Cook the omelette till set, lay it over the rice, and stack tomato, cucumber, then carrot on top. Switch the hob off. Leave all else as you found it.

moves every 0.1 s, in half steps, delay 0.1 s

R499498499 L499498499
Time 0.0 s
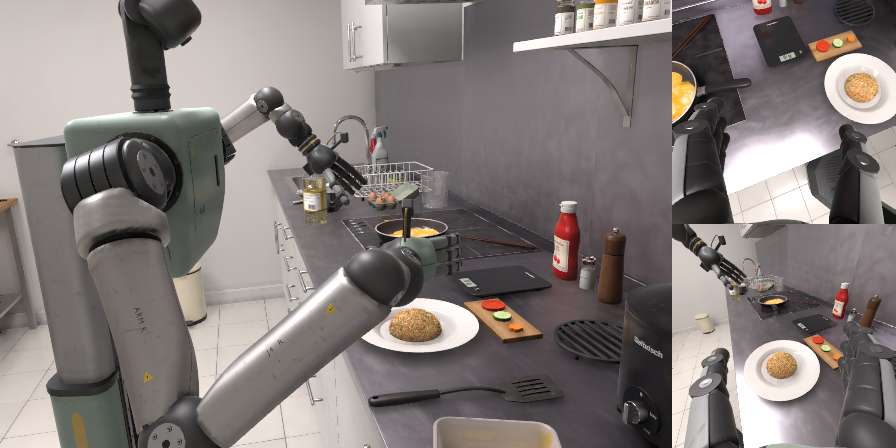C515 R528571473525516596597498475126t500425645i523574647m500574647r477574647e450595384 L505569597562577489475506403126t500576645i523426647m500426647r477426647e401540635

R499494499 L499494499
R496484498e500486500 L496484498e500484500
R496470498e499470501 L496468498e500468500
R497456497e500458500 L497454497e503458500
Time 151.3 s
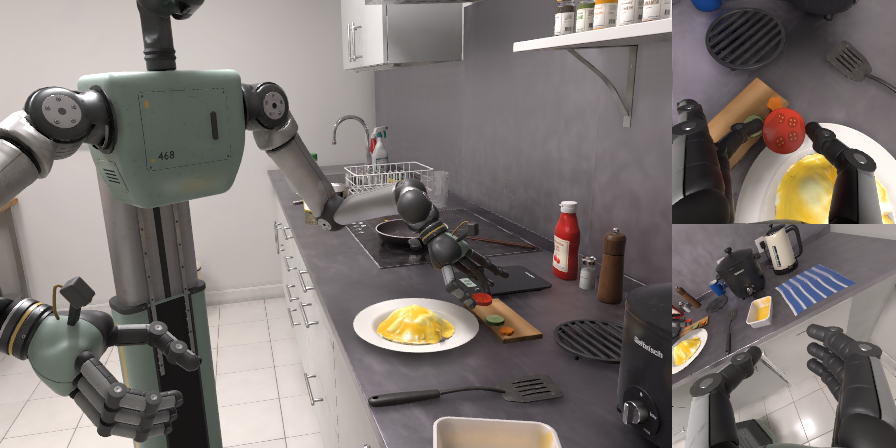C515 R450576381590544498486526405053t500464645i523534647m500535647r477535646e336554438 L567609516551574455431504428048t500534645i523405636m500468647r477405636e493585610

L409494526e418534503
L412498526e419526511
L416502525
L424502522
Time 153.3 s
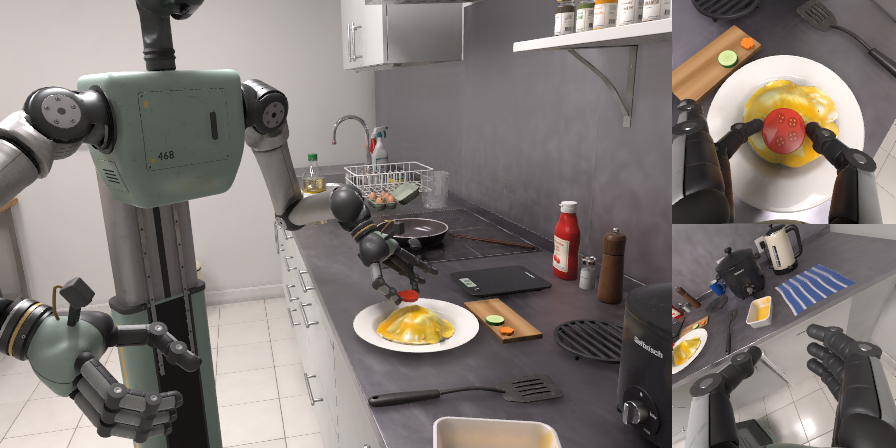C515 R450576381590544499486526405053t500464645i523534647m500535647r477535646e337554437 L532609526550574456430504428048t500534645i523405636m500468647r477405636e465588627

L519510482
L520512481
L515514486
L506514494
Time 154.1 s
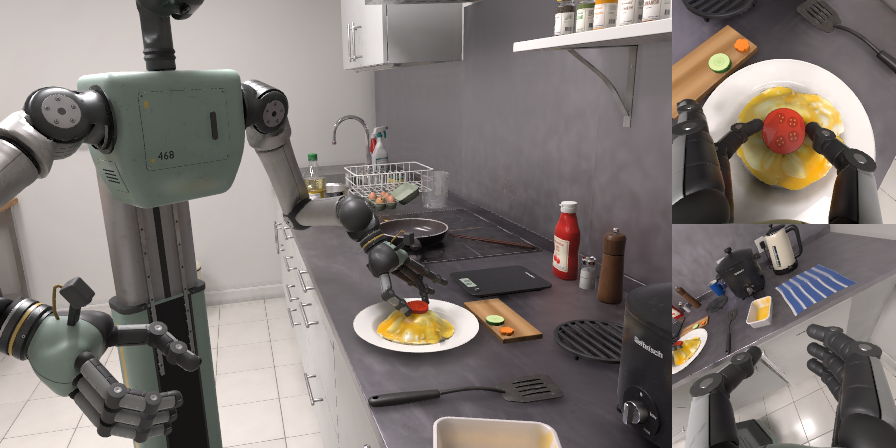C515 R450576381590544498486526405053t500464645i523534647m500535647r477535646e336554438 L536614521550574456430504428048t500534645i523405636m500468647r477405636e470587626

hold
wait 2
Lt500499500i500493494m500502500
Lt500502500m500498500r500493494
Lt500504500m500496500
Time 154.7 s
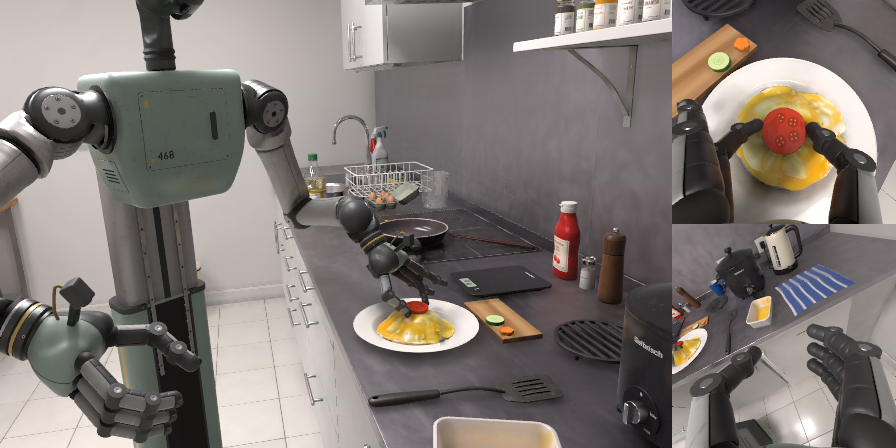C515 R450576381590544499486526405053t500464645i523534647m500535647r477535646e337554438 L536615521550574456430504428048t500534645i523405635m500468647r477405636e471587627

Li500494495m500496500
Li500497498r500494494
Li500496496r500496496
Li500498498r500497498
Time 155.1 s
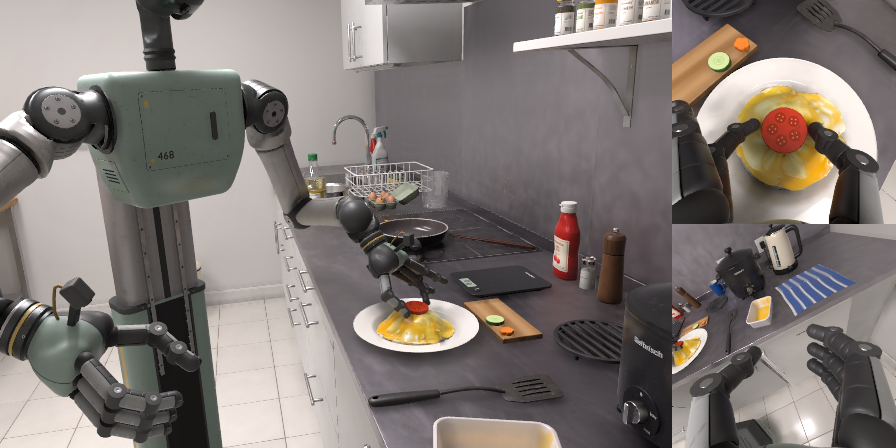C515 R450576381590544499486526405053t500464645i523534647m500535647r477535646e337554438 L536615521550574456430504428056t500538645i523399631m500464647r477401632e471587627

L499498501
L499490501r500496496
L499482501
L500472500r500498498
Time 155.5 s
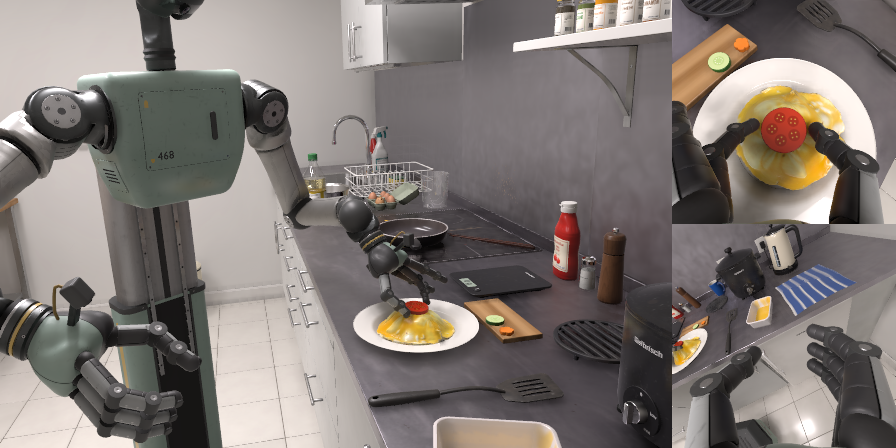C515 R450576381590544498486526405053t500464645i523534647m500535647r477535646e337554438 L536613521550574456430504428057t500538645i523398629m500464647r477399630e469588625

L501464501
L513460507499502499500e474534420
L529462516499504499500e490530408
L554480531497508497500e514512448
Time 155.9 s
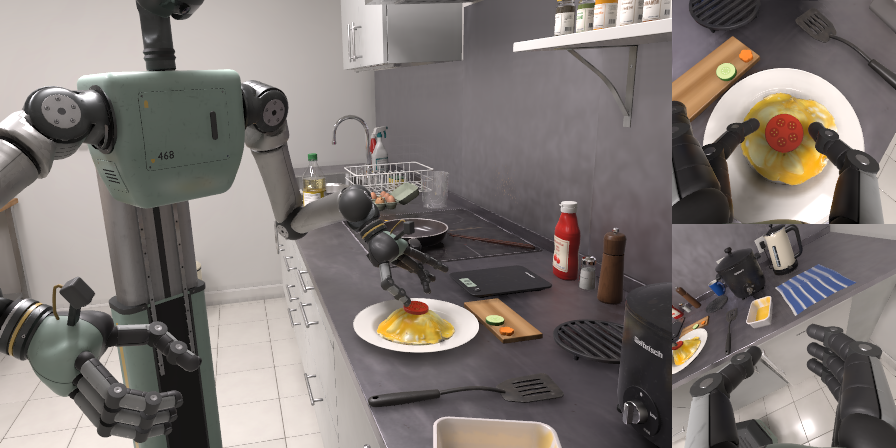C515 R450576381590544498486526405053t500464645i523534647m500535647r477535646e337554437 L537607521551573455430505429057t500538645i523398629m500464647r477397629e465593615

L577500546494512497500e534494504
L590510555493514496500e542484529
L593508555493516496500e542480529
L584506548494514494500e539480524
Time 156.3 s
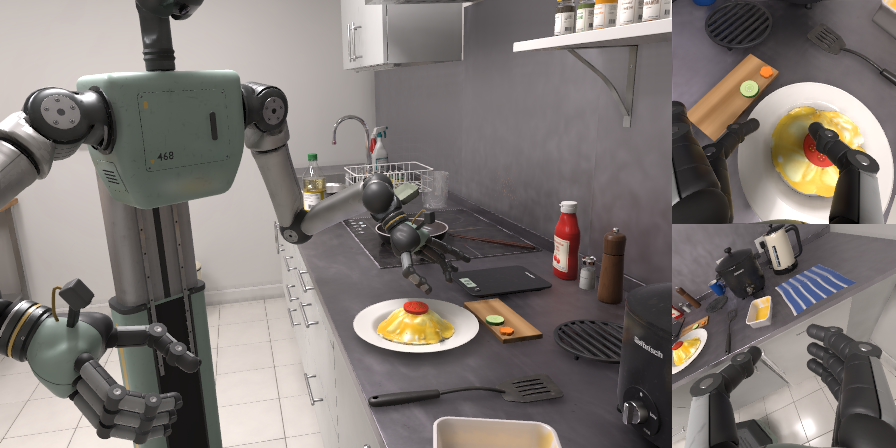C515 R450576381590544499486526405053t500464645i523534647m500535647r477535646e336554438 L555606531548570448424504435057t500538645i523398629m500464647r477397629e472592614

L568506540494510494500
L550504530496508496500
L535500522
L518500513499502499500
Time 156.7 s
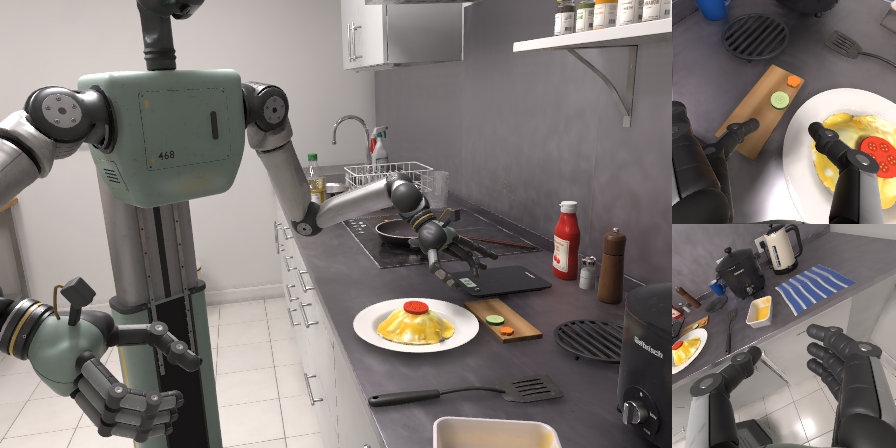C515 R450576381590544498486526405053t500464645i523534647m500535647r477535646e336554438 L567607537546567442419505441057t500538645i523398629m500464647r477397629e477589617

L506500506
hold
hold
hold
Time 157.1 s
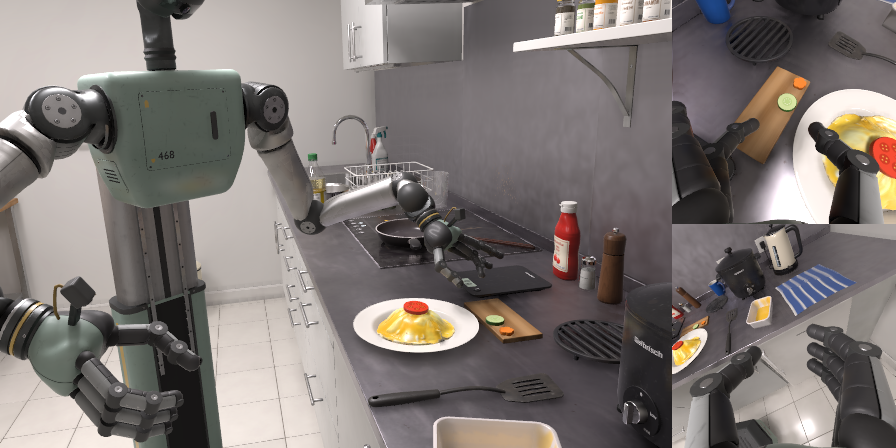C515 R450576382590544498486526405053t500464645i523534647m500535647r477535646e336554438 L570607539546567441419505442057t500538645i523398629m500464647r477397629e478589617

hold
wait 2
L503506494501502501500t500497500m500503500
L507512487504504502500t500494500m500507500
L510516485506504503500t500490500m500510500
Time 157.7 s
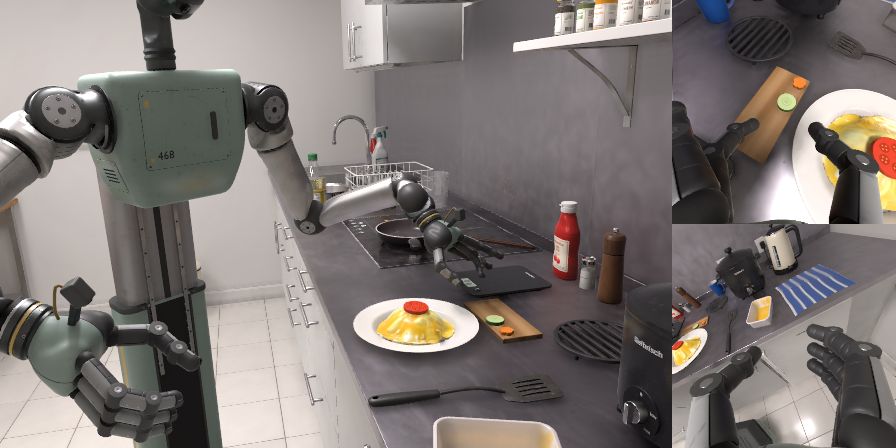C515 R450576382590544498486526405053t500464645i523534647m500535647r477535646e336554438 L570607538545567441418505442056t500538645i523398629m500464647r477397629e479589617

L512516486504504504500t500489500m500511500
L512514486504506504500t500488500m500511500
L510516485506506503500t500488500m500512500
L510516485506504503500t500494500m500506500
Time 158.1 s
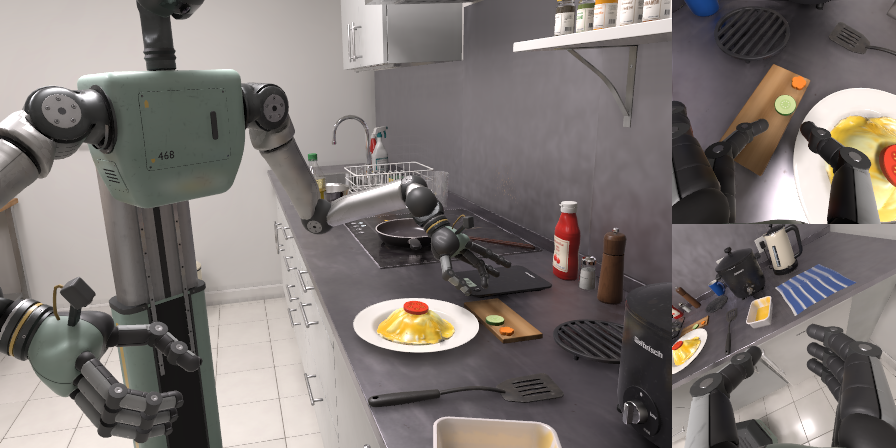C515 R450576381590544498486526405053t500464645i523534647m500535647r477535646e337554438 L573611535541570442416504446033t500527645i523398629m500476647r477397629e484588614

L510516485506504503500t500494500m500505500
L510518488503504503500t500497499i500501501m500505498r500501501
L507520487503504503500t500497499i500503503m500505498r500504503
L504522493t500499500i500499500m500502500r500500501
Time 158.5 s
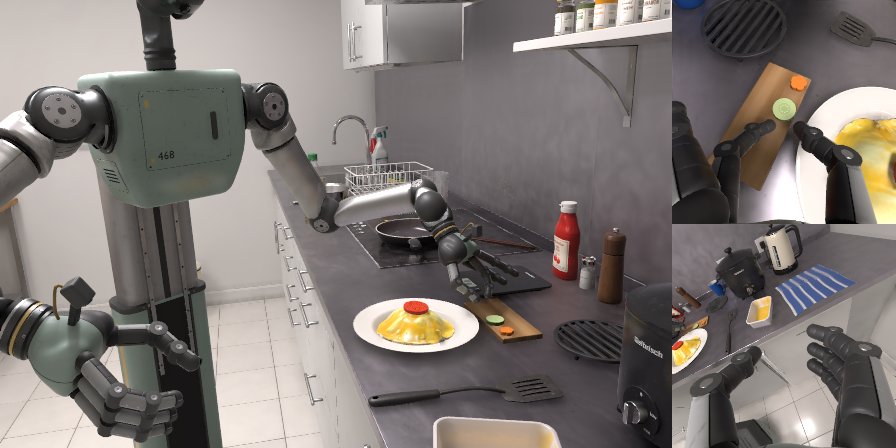C515 R450576381590544498486526405053t500464645i523534647m500535647r477535646e336554438 L575615531538573444414504449017t500519645i523398629m500484647r477397629e489586611

L502522496t500499500i500499499m500499501r500499499
L500524497
L500518500
L499510501i500498498m500499500
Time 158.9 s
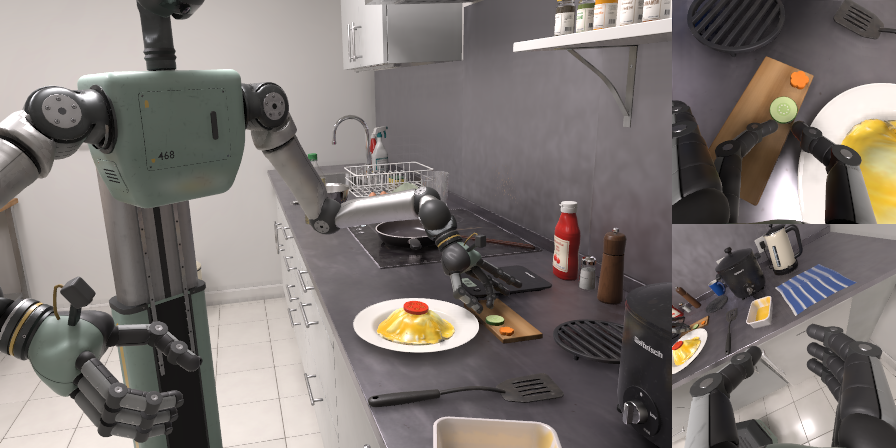C515 R450576381590544498486526405053t500464645i523534647m500535647r477535646e336554438 L576620530536574444414504449015t500518645i523399631m500485647r477398629e489587610

hold
L500500503
hold
hold
L499500501
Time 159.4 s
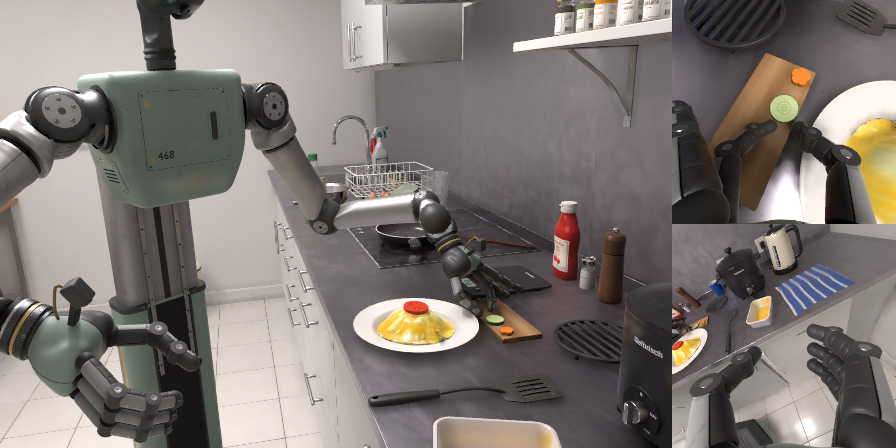C515 R450576381590544498486526405053t500464645i523534647m500535647r477535646e336554438 L577622530537574444414504449015t500518645i523399631m500484647r477398629e488587610

L499502501
L499504501
L499504501
L499506501
L499506501
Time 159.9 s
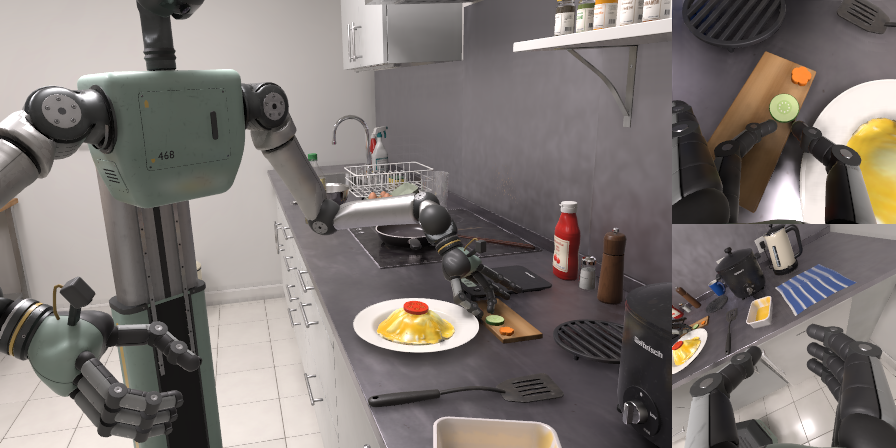C515 R450576381590544498486526405053t500464645i523534647m500535647r477535646e336554438 L576623529537574444414504449015t500518645i523399631m500484647r477398629e488587610

L499504501
L499504501
L499506501
L499498501
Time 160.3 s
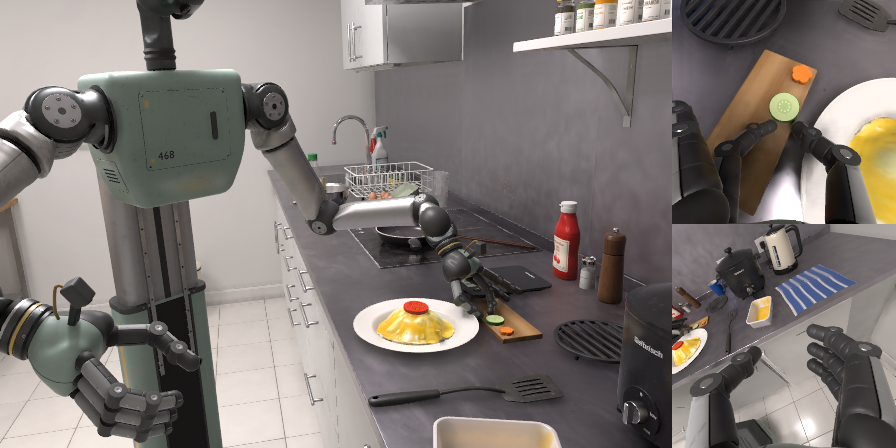C515 R450576381590544498486526405053t500464645i523534647m500535647r477535646e336554438 L577624529537574444414504449015t500517645i523399631m500484647r477398629e488587610

hold
Lt500500501
hold
hold
hold
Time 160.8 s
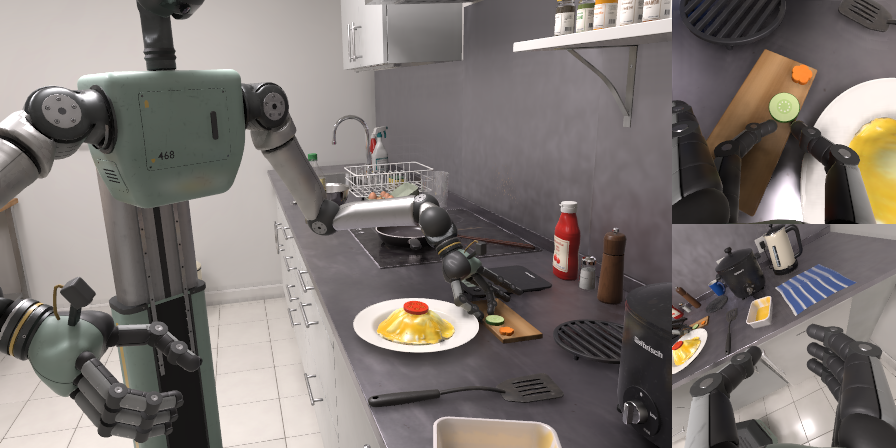C515 R450576381590544499486526405053t500464645i523534647m500535647r477535646e336554438 L577624529537574444414504449015t500517645i523399631m500485647r477398629e488587610

L500494500500502500500
L504492496
L510494488500496500500
L516498482500492500500
L519498479500488500500
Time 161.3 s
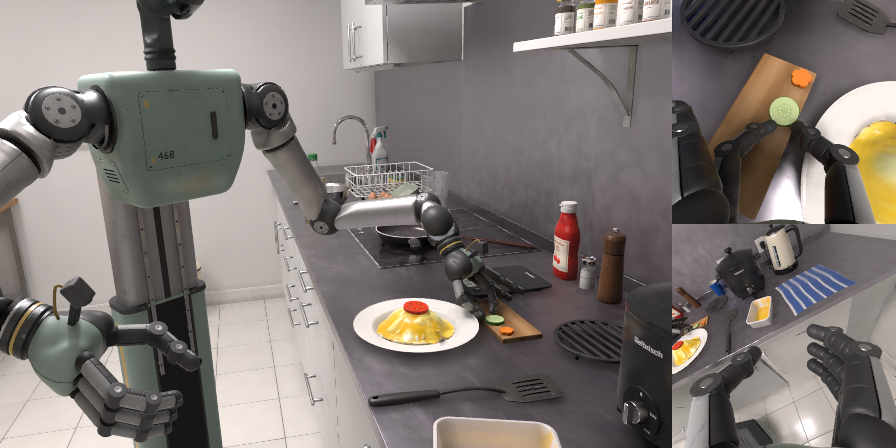C515 R450576382590544498486526405053t500464645i523534647m500535647r477535646e336554438 L578623528537574444414504449015t500517645i523399631m500485647r477398629e489587609

L523498475501484499500
L523498472501484499500
L526498472500482500500
L526500472500482500500t500500499
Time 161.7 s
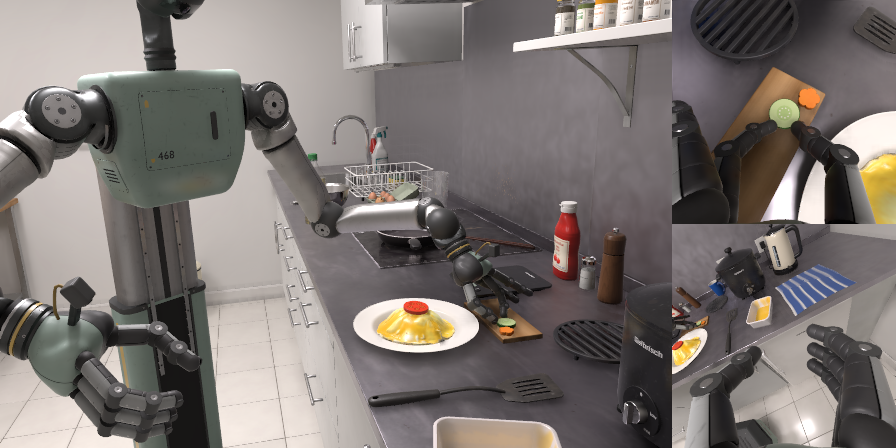C515 R450576381590544498486526405053t500464645i523534647m500535647r477535646e336554438 L584623522543575449421505439015t500517645i523399631m500485647r477398629e491588601

L526500472500482500500
L525498474500482497500
L523498475500484497500
L519500479500486500500
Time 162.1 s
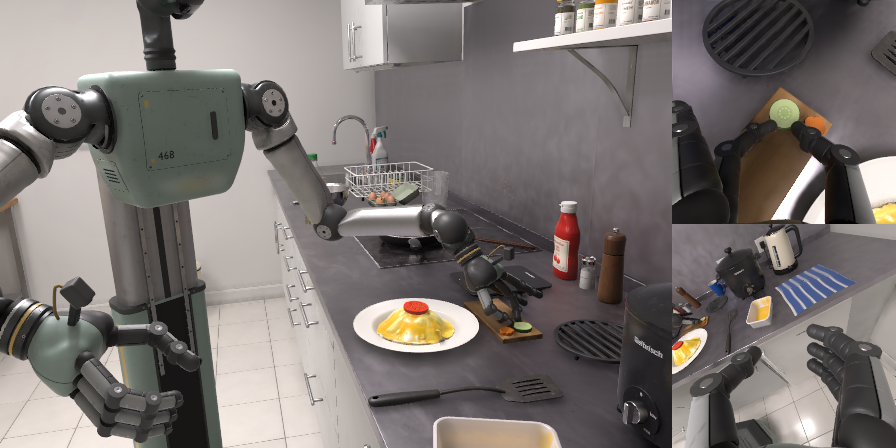C515 R450576381590544498486526405053t500464645i523534647m500535647r477535646e336554438 L589623516549574455429504430014t500517645i523399631m500485647r477398629e492588597

L515498483500488500500
L512498489500492500500
L507498493500496500500
Lt500500501
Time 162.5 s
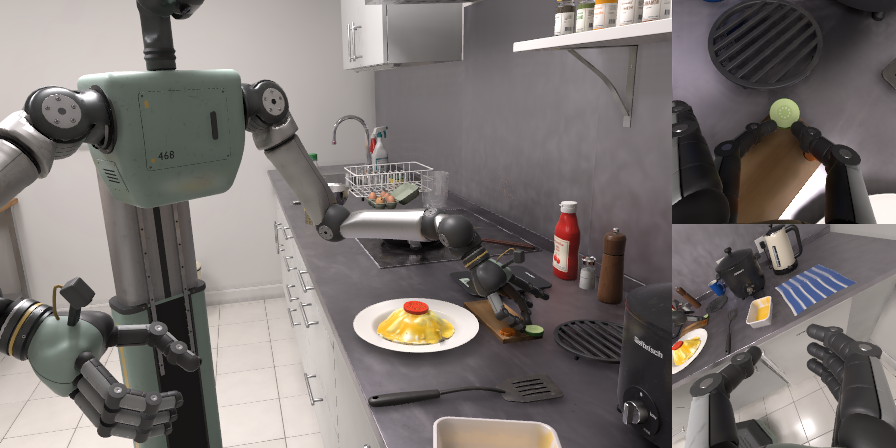C515 R450576381590544498486526405053t500464645i523534647m500535647r477535646e336554438 L593623512553575459435504424015t500517644i523399631m500485647r477398629e495587592

L501500501
hold
L499498501
Lt500502500m500499500
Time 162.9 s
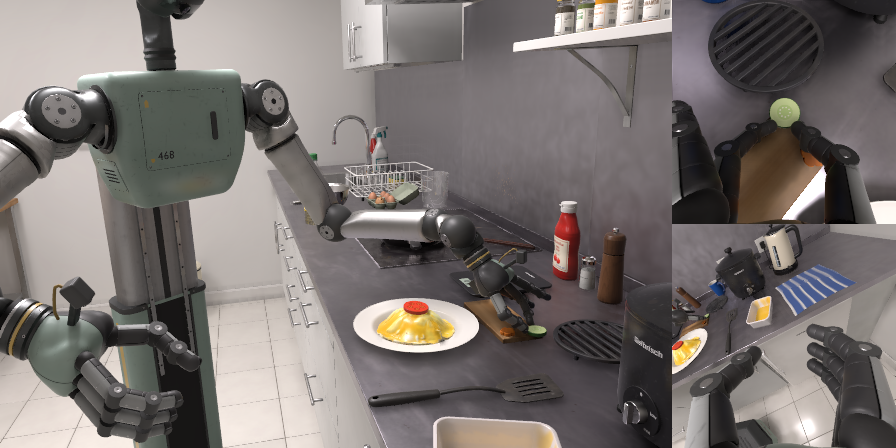C515 R450576381590544498486526405053t500464645i523534647m500535647r477535646e336554438 L594623512553574459435504424015t500517645i523399631m500485647r477398629e495587592

L497494503t500505499m500495500
L498488504t500508500m500492500
L503488500t500511500m500489500
L507490496499498499500t500512500m500489500
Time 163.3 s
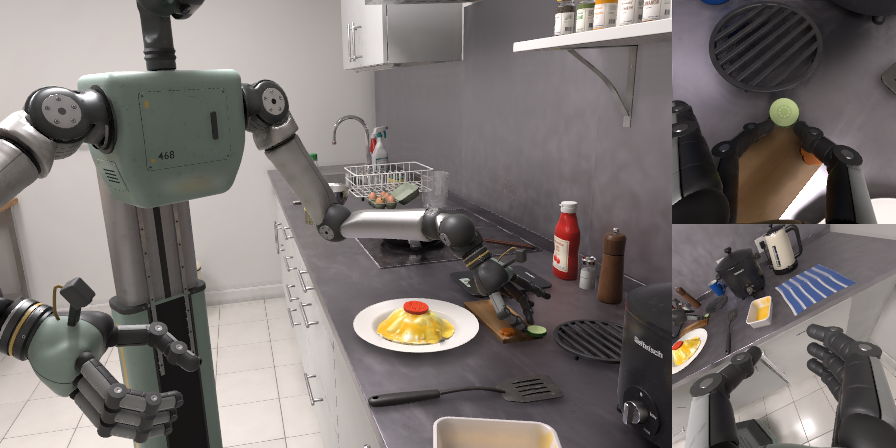C515 R450576381590544498486526405053t500464645i523534647m500535647r477535646e336554438 L593622512553575459435504424022t500521645i523399631m500481647r477398629e495587592

L507494493
L509496495t500505500
L510498493
L510500493
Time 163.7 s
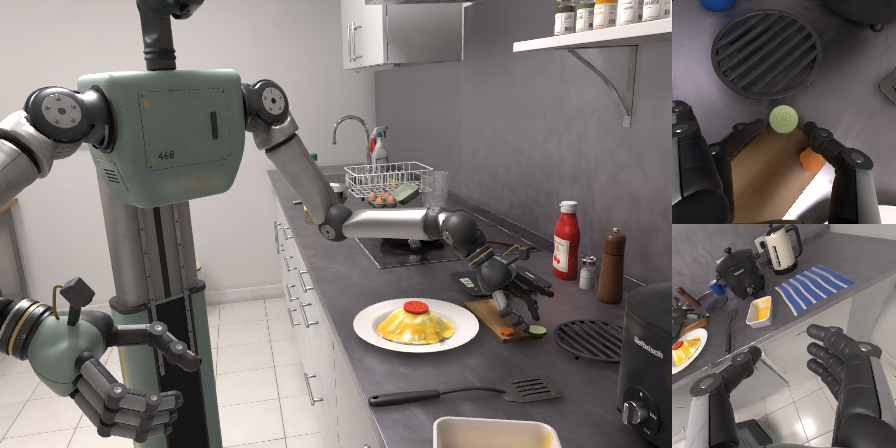C515 R450576381590544498486526405053t500464645i523534647m500535647r477535646e336554438 L595621510554574460436504423044t500532645i523399631m500470647r477398629e496586590

L507500493
L507500493
L504504496
L503510500
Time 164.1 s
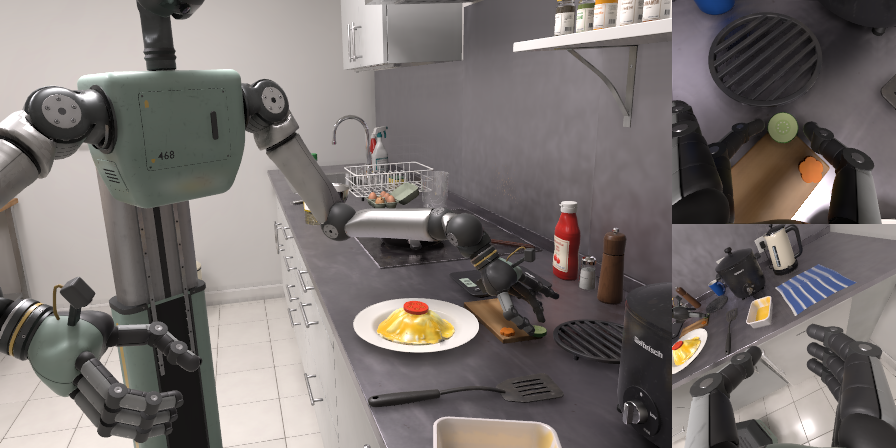C515 R450576381590544498486526405053t500464645i523534647m500535647r477535646e336554438 L597621508554574459436504423044t500532645i523399631m500470647r477398629e498585589

L500512503
L500512503
L499512501
L499510501
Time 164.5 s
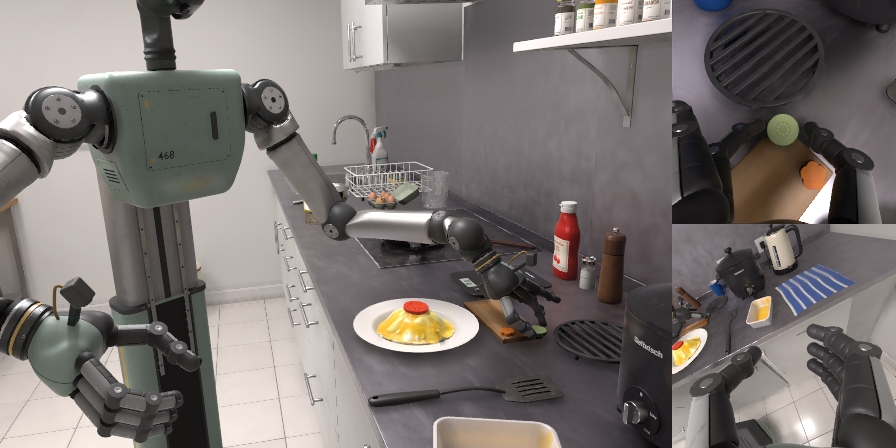C515 R450576381590544498486526405053t500464645i523534647m500535647r477535646e336554438 L598624508554574459436504423044t500532645i523399631m500470647r477398629e498585589

L497506503
hold
hold
hold
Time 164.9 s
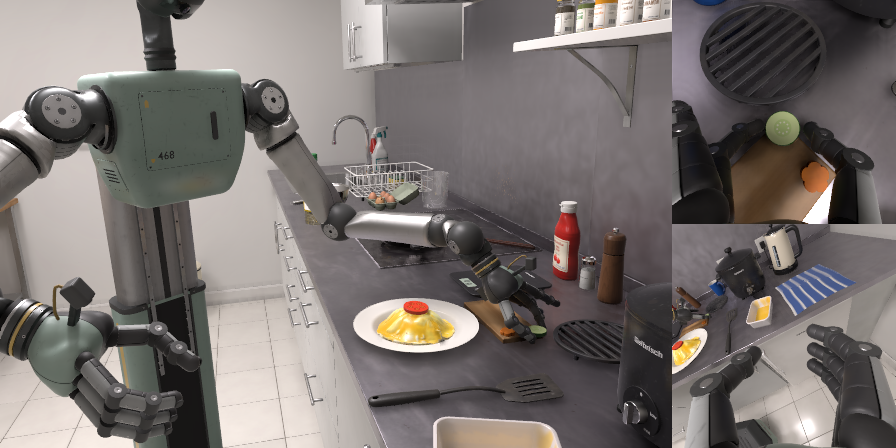C515 R450576381590544498486526405053t500464645i523534647m500535647r477535646e336554438 L597626508554574459436504423044t500532645i523399631m500470647r477398629e498585589

Lt500496500i500498498m500504500
Lt500495500m500505500
Lt500495500m500505500
Lt500494500m500505500
Lt500494500m500505500
Lt500497499i500498498m500504499r500501501
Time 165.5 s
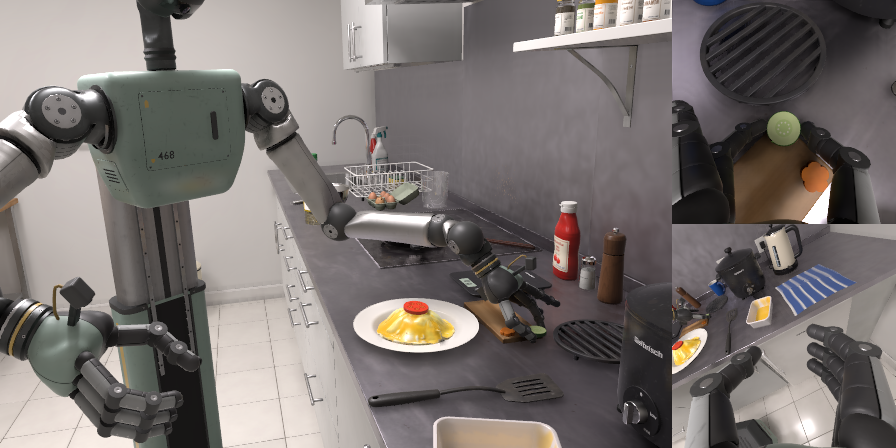C515 R450576381590544498486526405053t500464645i523534647m500535647r477535646e336554438 L597626508554574459436504423037t500528645i523400632m500473647r477398629e497585589

Lt500497499i500499499m500505499r500503503
Lt500497499i500500499
Li500500499m500505499r500505504
Li500499499
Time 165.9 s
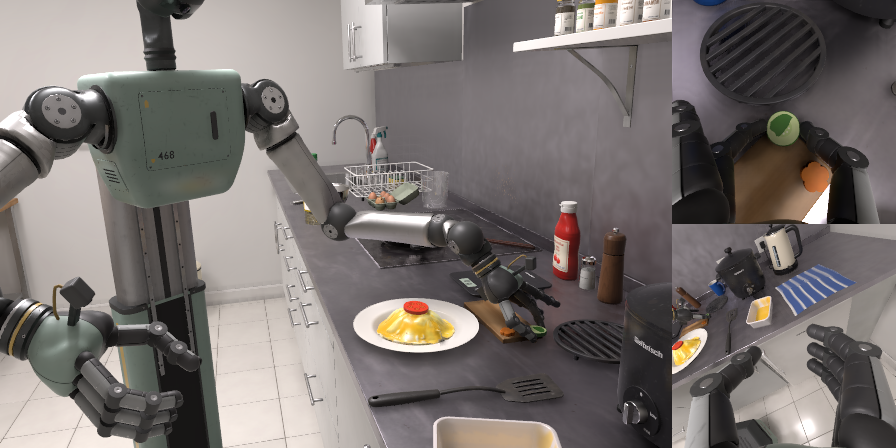C515 R450576381590544498486526405053t500464645i523534647m500535647r477535646e336554438 L597626508554574459436504423035t500526645i523402633m500474647r477400631e498585589

Li500498498
L500494503r500501501
L500488503r500501501
L497480503e507496502
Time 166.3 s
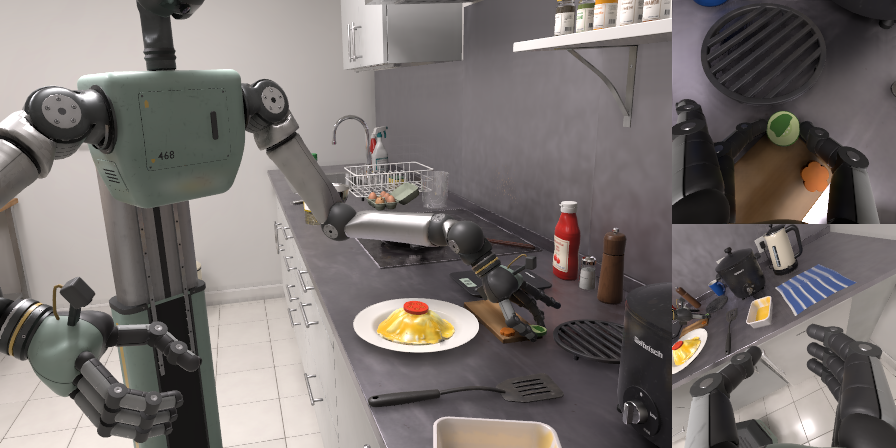C515 R450576381590544498486526405053t500464645i523534647m500535647r477535646e336554438 L598625508554574460436504423035t500526645i523405636m500474647r477403634e498585589

L494472503500502500500i500496497
L487462504
L477454508
L463448510
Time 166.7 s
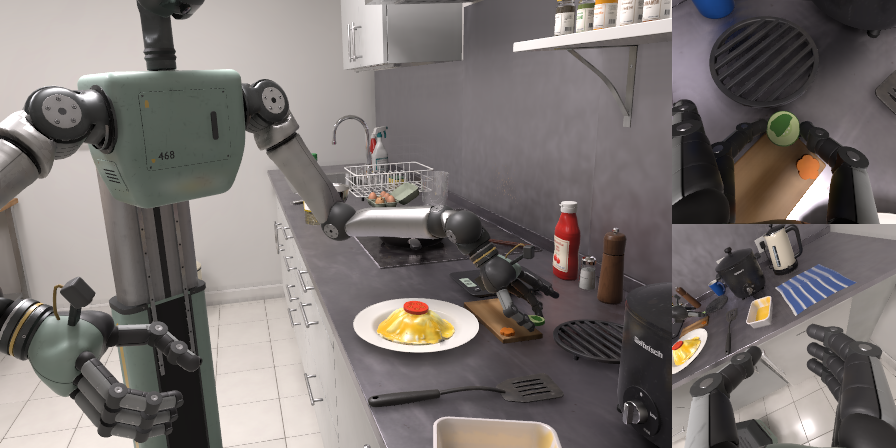C515 R450576381590544499486526405053t500464645i523534647m500535647r477535646e336554438 L596619509553574459435505424035t500526645i523403634m500474647r477404635e498585589

L447444514
L432452521
L420468526e446524510
L410482527e437526515
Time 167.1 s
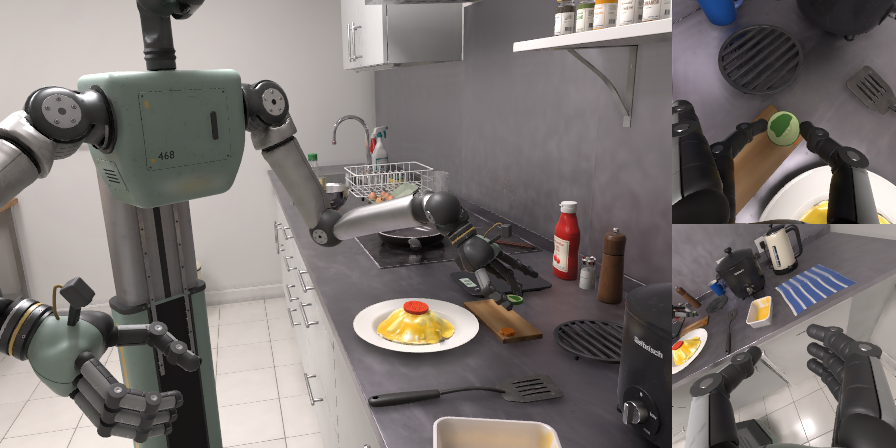C515 R450576381590544499486526405053t500464645i523534647m500535647r477535646e336554438 L583608512554574459435505424034t500526645i523401633m500474647r477404635e490590589

L407488527e430524514
L406490529e425524511
L406492529e422518511
L406494529e423514518
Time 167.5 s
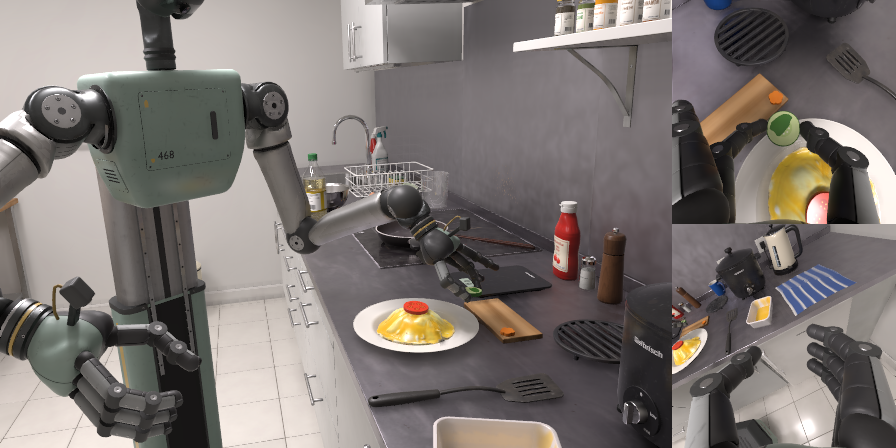C515 R450576381590544499486526405053t500464645i523534647m500535647r477535646e336554438 L563606518554574459435505424034t500526645i523401633m500474647r477404635e475595593

L406496529e427508533
L412500526e442500555
L422504525e468490583
L436506522500498500500e493478600
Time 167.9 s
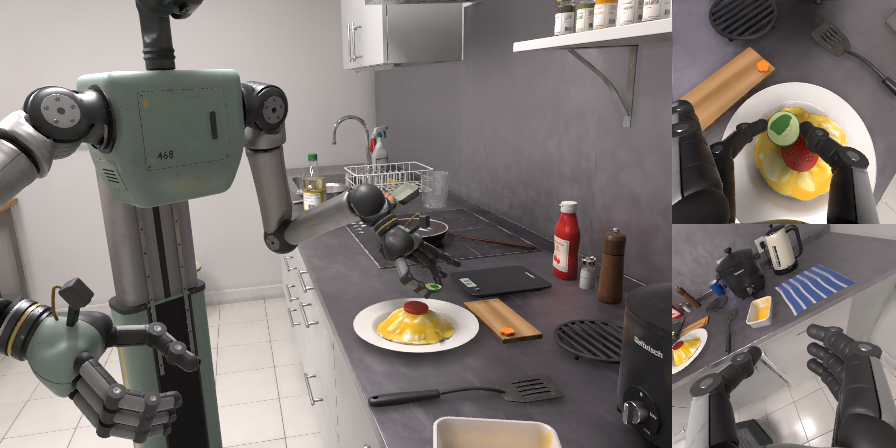C515 R450576381590544499486526405053t500464645i523534647m500535647r477535646e336554438 L541605523554574459435505424034t500526645i523401633m500474647r477404635e458595607

L447506520e516470601
L459506514e529466586
L471502511e532468563
L483502505e523480536
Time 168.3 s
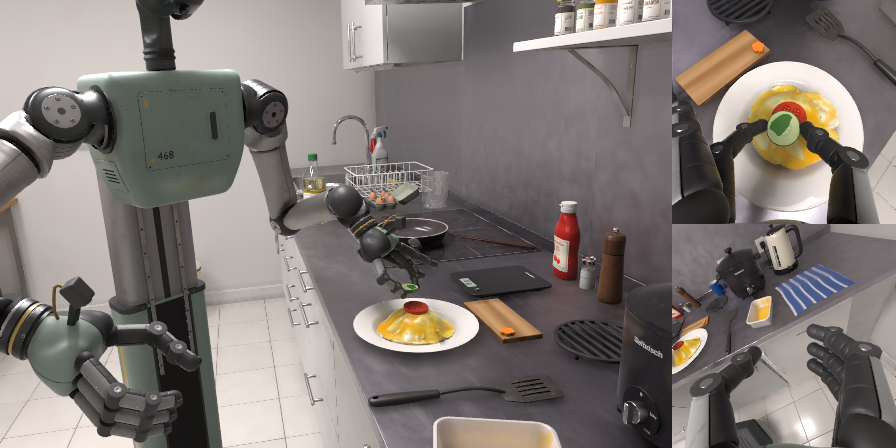C515 R450576381590544499486526405053t500464645i523534647m500535647r477535646e337554437 L532606526554574460436505423034t500526645i523401633m500474647r477404635e461590623

L491500503e510492513
hold
hold
L500500503
hold
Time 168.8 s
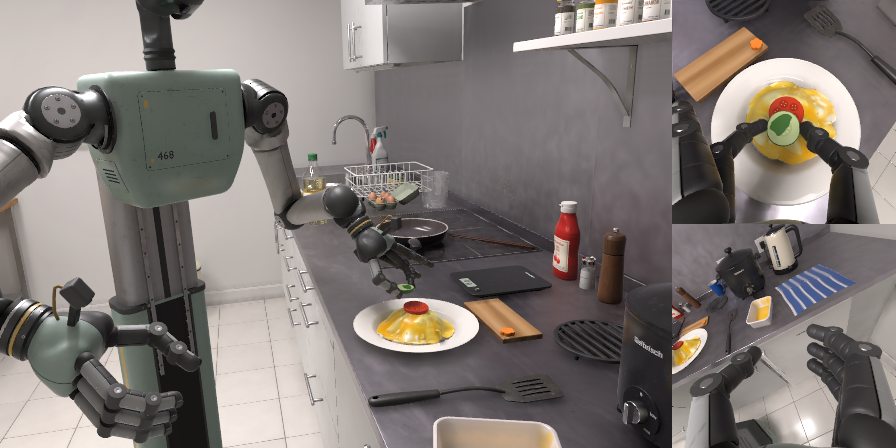C515 R450576381590544499486526405053t500464645i523534647m500535647r477535646e337554437 L531607526554574459436505424034t500526645i523401633m500474647r477404635e464587628

hold
L501500504
hold
hold
hold
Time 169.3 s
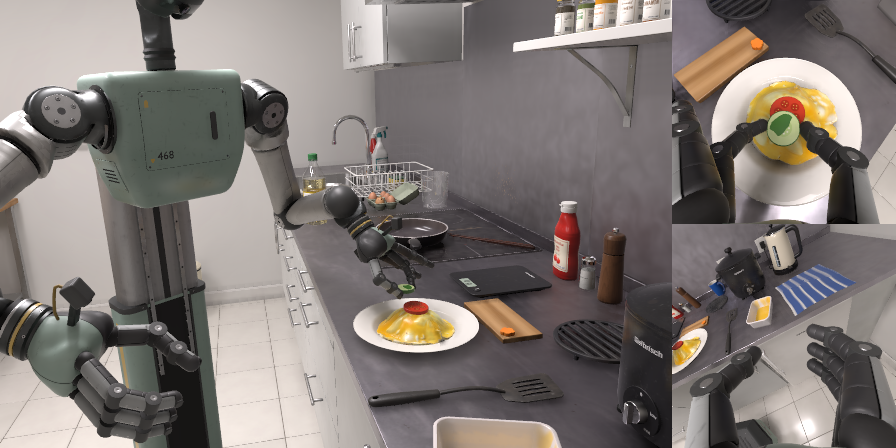C515 R450576381590544499486526405053t500464645i523534647m500535647r477535646e337554437 L531607526554574459436505424034t500526645i523401633m500474647r477404635e464587628

L506502494
L513506488
L519510482
L522512479
L516514485
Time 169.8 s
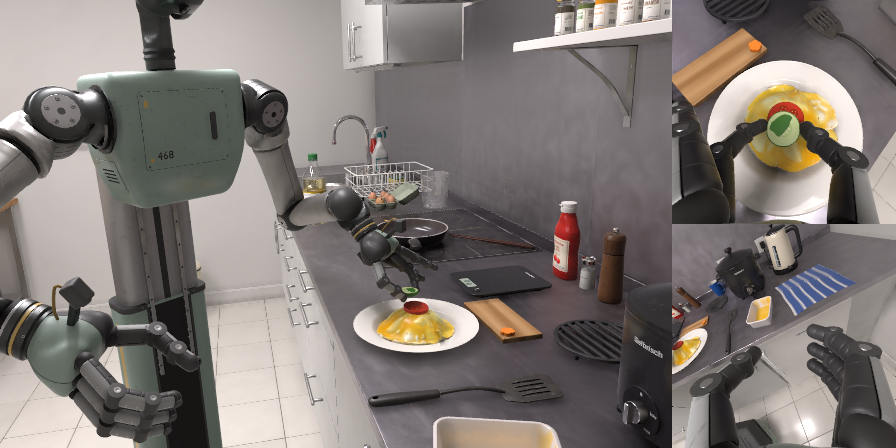C515 R450576381590544498486526405053t500464645i523534647m500535647r477535646e337554437 L533608524554574459436505424034t500526645i523401633m500474647r477404635e467588626

L507514493
L501512501
L500510503e524486513
hold
